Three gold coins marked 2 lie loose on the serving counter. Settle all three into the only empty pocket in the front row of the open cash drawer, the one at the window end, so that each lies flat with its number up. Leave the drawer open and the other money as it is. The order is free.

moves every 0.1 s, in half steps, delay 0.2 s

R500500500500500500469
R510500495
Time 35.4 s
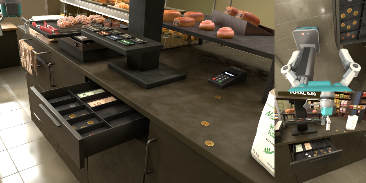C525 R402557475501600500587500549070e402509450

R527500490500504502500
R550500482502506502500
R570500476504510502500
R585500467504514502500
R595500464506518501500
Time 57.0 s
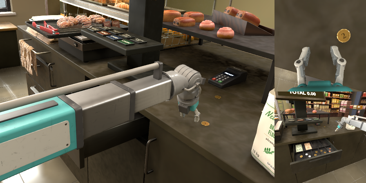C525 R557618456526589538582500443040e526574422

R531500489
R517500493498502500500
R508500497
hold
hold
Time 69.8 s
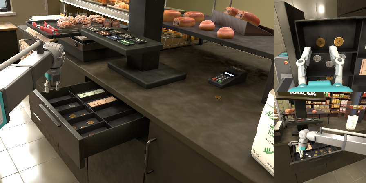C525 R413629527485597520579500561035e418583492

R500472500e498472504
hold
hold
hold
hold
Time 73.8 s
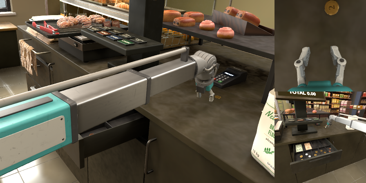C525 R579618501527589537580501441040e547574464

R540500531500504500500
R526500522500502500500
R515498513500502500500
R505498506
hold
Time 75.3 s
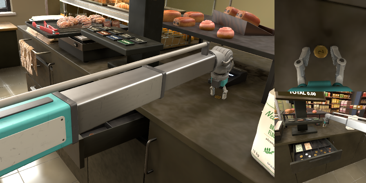C525 R595621513519595523577500436036e568574485

R498500502
R498500500500500500496
R498500498
R496496496506500495500
R496490496515500489500
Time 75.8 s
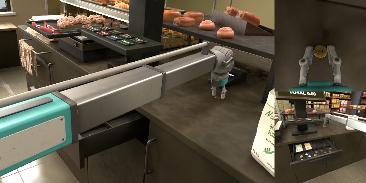C525 R595621513519595523577500436027e568574485

R495486492517500485500
R493486491515500487500
R494490496509500491500
R498494498504500496500
hold
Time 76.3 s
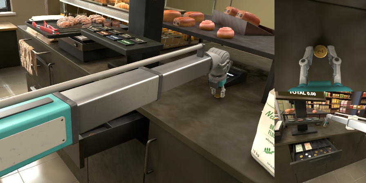C525 R593618512529589535577500436027e562574477

hold
R487500489
R472500474498498500500
R453498458500494500500
R440498449500492500500
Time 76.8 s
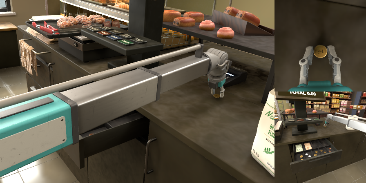C525 R590618509529589535577500437027e559574474

R426498444500490500500
R417500441500486502500
R411500442500484502500
R408500448498484500500
R405498456498482500500
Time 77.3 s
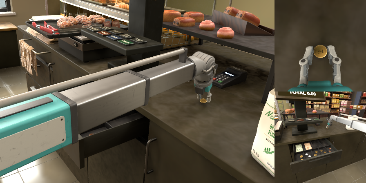C525 R570618494524589539584500446027e541574457

R401500460500480500500
R399500465500480500500
R396500471500478502500
R397500479500476502500
R397500485500476500500
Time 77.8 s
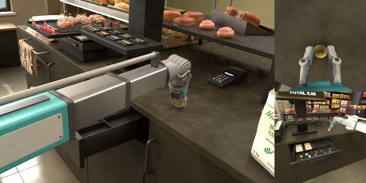C525 R542618483517589542593500463027e517574444

R394500491500476500500
R394500497500474500500
R395500503500474500500
R395500509500474502500
R395500513500474502500
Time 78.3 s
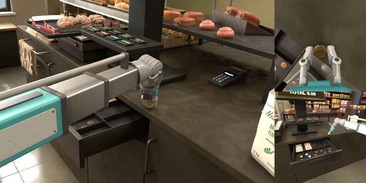C525 R513618481507589545599499486027e495574440

R398500520498474500500
R398502526496472500500
R399504530494472501500
R401506536492474501500
R402506540490476499500
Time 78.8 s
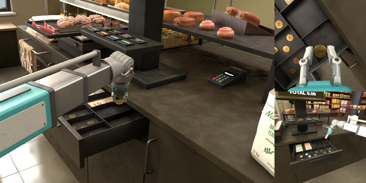C525 R484618487495590542599500511027e475574445

R404506542490476497500
R406506546490476497500
R407506550490476499500
R411504553492478499500
R413502557494478498500
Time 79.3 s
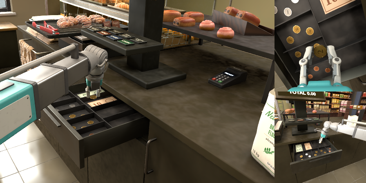C525 R458620500489594532594500534027e455574461

R413502559496478498500
R414500563498480500500
R416500565500482502500
R420500568500484500500
R422500570500486500500
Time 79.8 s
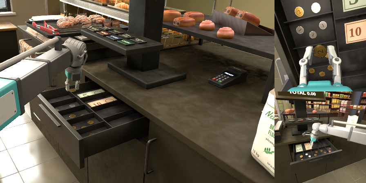C525 R436621515485595526587500550027e440574476

R432500565500488502500
R443498557502492502500
R454498546502494500500
R465500537500496500500
R478500524
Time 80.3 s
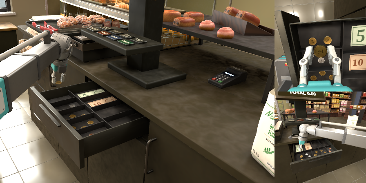C525 R416621534482595524580500560027e423574497

R487500515500498500500
hold
hold
hold
hold
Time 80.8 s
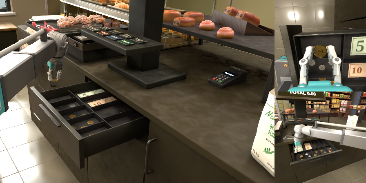C525 R413621537482595524579500561027e420574501

R500500500
R500508500e500508500
R500522500e500524500
R500538500e500536500
R500550500e500542502
R500558500e498544504
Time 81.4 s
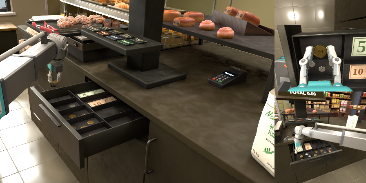C525 R413625537482595524579500561027e420579501

R500556500e498544504
R500554500e500542500
R500552500e500542500
R500554500e500542500
R500550500e502542498
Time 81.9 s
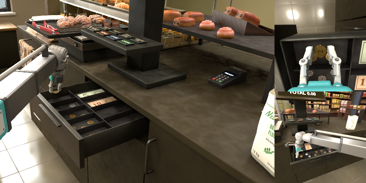C525 R413638537482596523579500561027e419592502

R500538500e504540496
hold
hold
hold
hold
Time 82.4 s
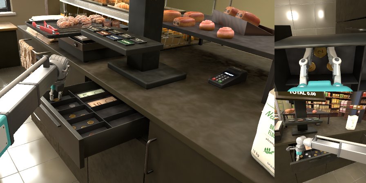C525 R413646537482595524579500561027e420599501

hold
R500502500496500498500
R500504500492500495500
R500504502494500496500
R500502500496500496510
R500502500498500498508
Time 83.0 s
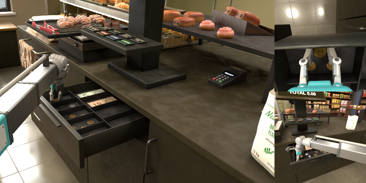C525 R413646538484597520579500561027e419599503

R500500500
hold
hold
hold
hold
R500492500e500492500
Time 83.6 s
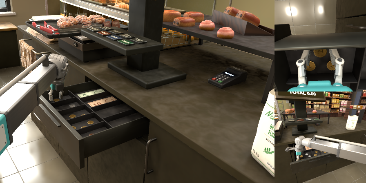C525 R413646538485597520579500561035e418599504

R500478500e500480500
R500464500e500464500
R500452500e500458498
R500444500e502456494
R500444498e502456496
R500444498e500458496
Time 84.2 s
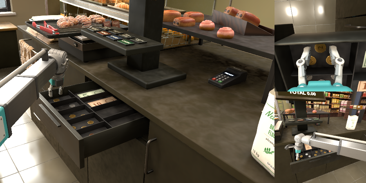C525 R413638538485597520579500561035e419590503

R500444500e500458498
R500444500e500458500
R500444500e500456500
R500444500e500458500
R500446500e500456500
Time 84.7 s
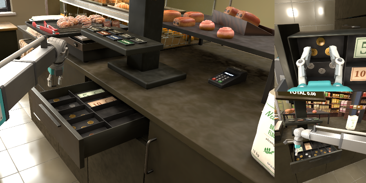C525 R413626538484597521579500561035e419577503

R500454500e498458502
R500468500e498468502
hold
hold
R507502489500500500520
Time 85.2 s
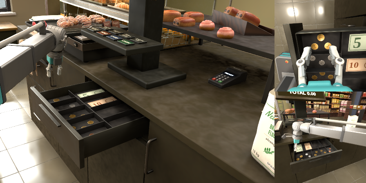C525 R413615538485597520579500561035e418568504

R514500473
R524498458502500500500
R528498450
R526498454
R521498464500500502500
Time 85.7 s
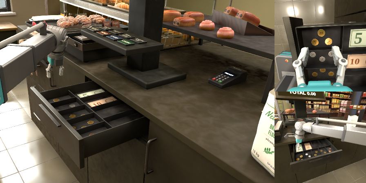C525 R417615531485597520579500561052e422568495

R514500477
R509500487
R502500494
hold
hold
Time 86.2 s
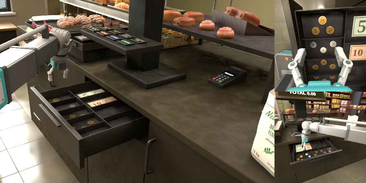C525 R421615524484597520579500561055e426568489

hold
hold
hold
hold
hold
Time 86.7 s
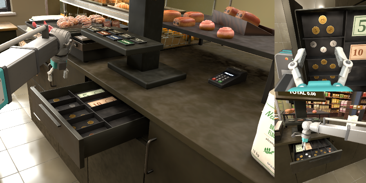C525 R421615523484597520579500561055e426568489

hold
hold
hold
hold
hold
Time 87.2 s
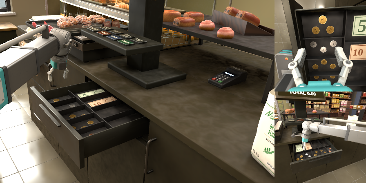C525 R421615523484597520579500561055e426568489

done
